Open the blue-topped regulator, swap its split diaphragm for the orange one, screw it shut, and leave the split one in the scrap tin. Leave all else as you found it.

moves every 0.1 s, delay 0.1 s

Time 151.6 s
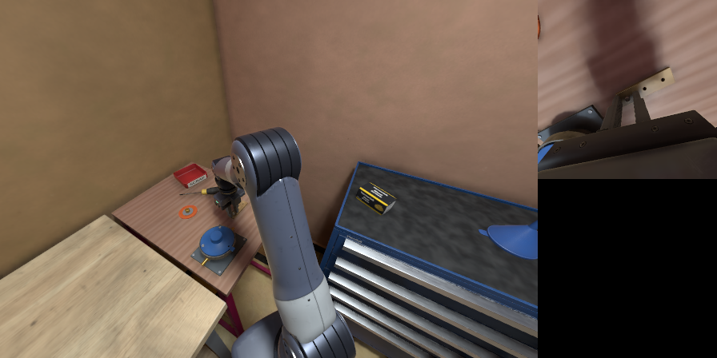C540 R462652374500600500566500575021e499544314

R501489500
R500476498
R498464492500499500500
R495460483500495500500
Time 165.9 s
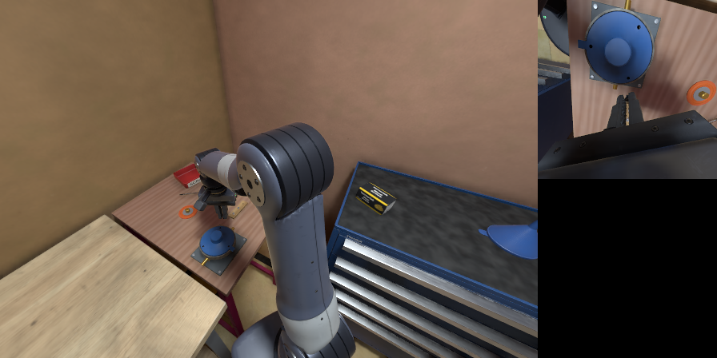C540 R459634358500600499400500504008e505535297

R517516544501509500500
R516516543501509500500
R516515541500509500500
R515514537500508500500
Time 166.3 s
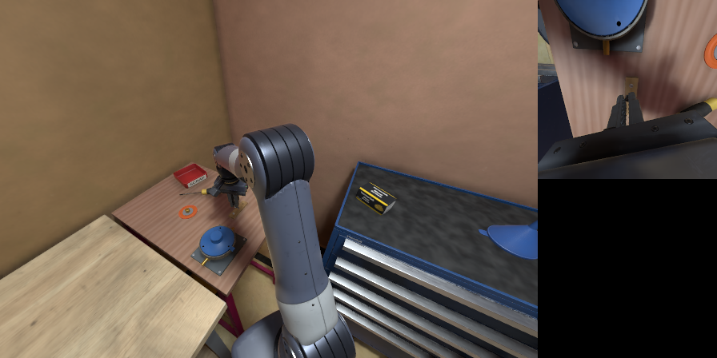C540 R466641377500600500402500518008e503541310

R512510528501506500500
R508507519501504500500
R504503509
hold
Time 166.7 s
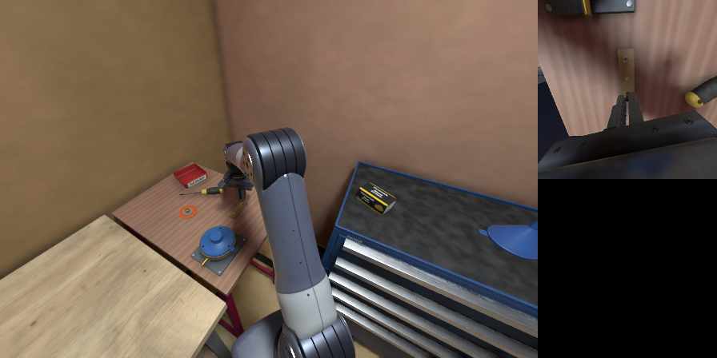C540 R470646388500600500403500526008e502546319

R501499500
hold
hold
R501499499
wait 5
R501500499
R501503500
